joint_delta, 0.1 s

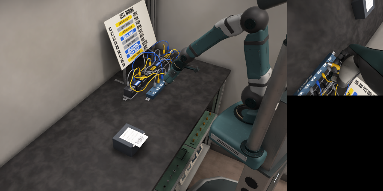R joints -12 9 130 10 -94, 515 58 160, 56 -50 -66, 9 83 -55, 1, tips 18 34 106, 19 56 108, 6 45 63. Torso joints 659. Base. Camera -303 957 1027, 59 -51 -63, -66 -76 0

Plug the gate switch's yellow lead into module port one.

R473504555297579499t502516491i503484489m500500500 B500500500
